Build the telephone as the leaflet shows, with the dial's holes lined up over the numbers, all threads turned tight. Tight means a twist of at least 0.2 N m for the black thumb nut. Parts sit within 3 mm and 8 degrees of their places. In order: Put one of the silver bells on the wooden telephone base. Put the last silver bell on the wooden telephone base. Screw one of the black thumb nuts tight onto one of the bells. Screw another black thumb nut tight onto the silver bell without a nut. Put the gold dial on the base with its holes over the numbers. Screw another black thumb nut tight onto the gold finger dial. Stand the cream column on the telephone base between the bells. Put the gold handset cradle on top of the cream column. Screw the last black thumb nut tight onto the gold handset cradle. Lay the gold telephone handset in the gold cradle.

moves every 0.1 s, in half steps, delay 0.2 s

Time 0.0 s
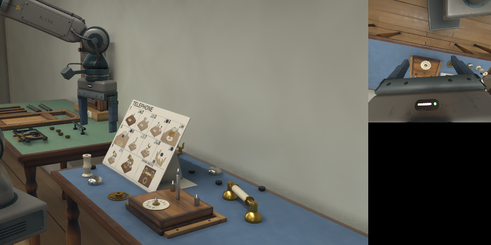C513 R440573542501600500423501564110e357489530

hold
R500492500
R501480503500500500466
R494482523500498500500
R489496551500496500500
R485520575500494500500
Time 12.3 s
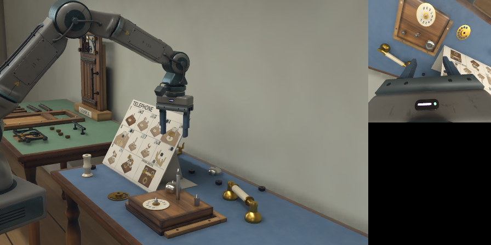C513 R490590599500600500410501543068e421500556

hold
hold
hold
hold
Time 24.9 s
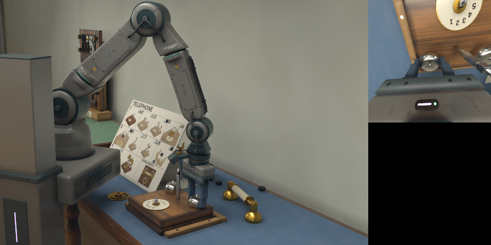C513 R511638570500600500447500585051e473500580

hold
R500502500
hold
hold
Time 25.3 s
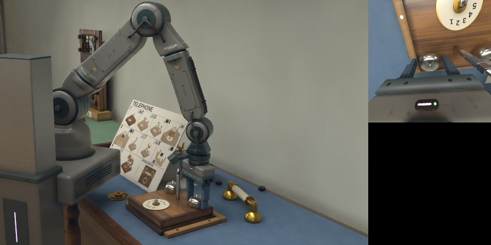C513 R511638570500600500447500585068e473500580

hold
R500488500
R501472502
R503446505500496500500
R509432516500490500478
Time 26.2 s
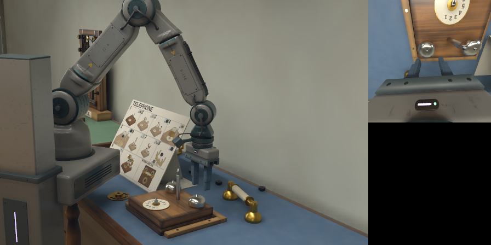C513 R515625577500600500439500579046e467494584

R561508589500466500500
R562508591500464500500
R556508593500462500500
R546508597502460499500
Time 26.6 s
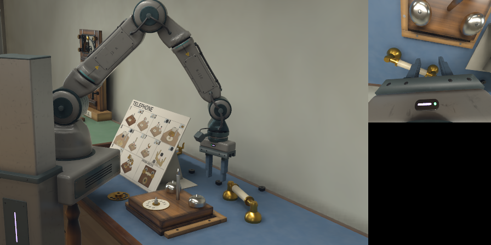C513 R528626596499600500422499563046e472498592

R535508602502456499500e524528530
R524510603500454500500
R508510605500452500500
R492508606502452499500
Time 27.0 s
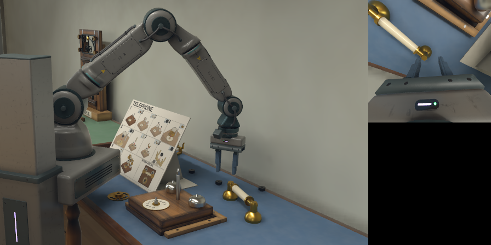C513 R536627617499600500407499536046e478504600

R476508605502452499500
R463508600500454500500
R450508596500458500500
R442508592500462500500
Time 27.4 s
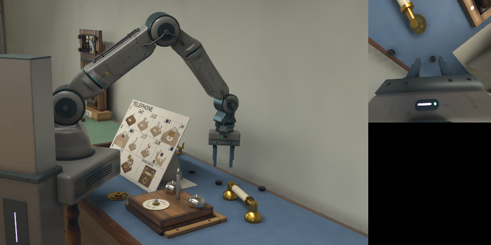C513 R534629639500600500400500502046e480508609

R437506588500466500500
R436506587500468500500
R436508587500470500500
R438514583500472500500
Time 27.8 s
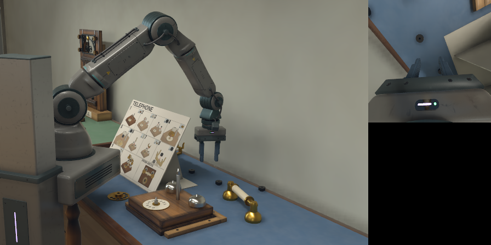C513 R521631658500600500403499475046e477508619

R451534566501476502500
R466552546501480502500
R483550522500488500500
R495534506
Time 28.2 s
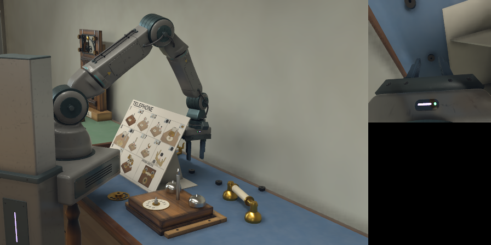C513 R509636674499600499410499456046e474509629

R500516500
hold
R500500500
R498500501
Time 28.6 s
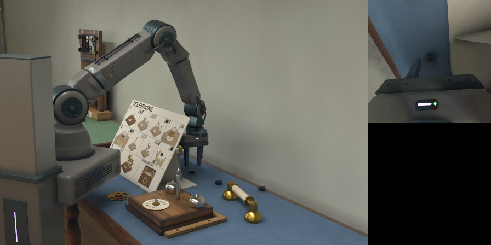C513 R508642676500600499412499453046e476514633

hold
hold
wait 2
R500506500
R498514501
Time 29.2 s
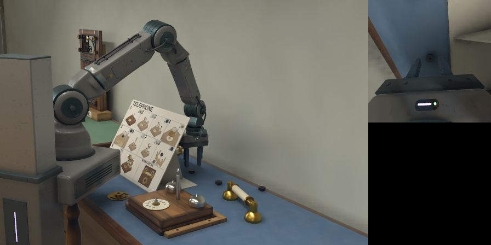C513 R508643676500600499412499453046e476514633

R497524502
R495530503
R497528502
R500520500
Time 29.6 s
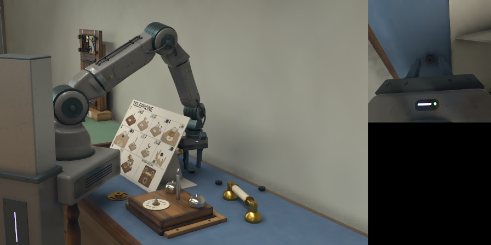C513 R508646676499600499412499453046e477516634

R500510500
hold
hold
R500498500500498500460
